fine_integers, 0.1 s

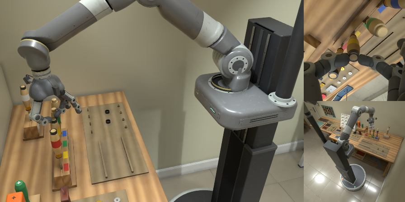R 707 -93 1106, -3 0 -100, -78 -62 2, 14, tips 0 -21 159, 30 93 177, 0 17 161, -30 93 177. Base. Camera 631 819 1721, -26 -80 -54, -95 31 1
70666,-9323,110583,28175,-13630,-486,1450,0,-2122,15878,3034,9255,17722,0,1658,16129,-3034,9267,17703,0,0,0

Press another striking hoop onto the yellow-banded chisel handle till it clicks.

70687,-9318,110585,28177,-13632,-491,51,0,-2026,15881,3034,9259,17676,0,1558,16126,-3034,9250,17661,2,0,2
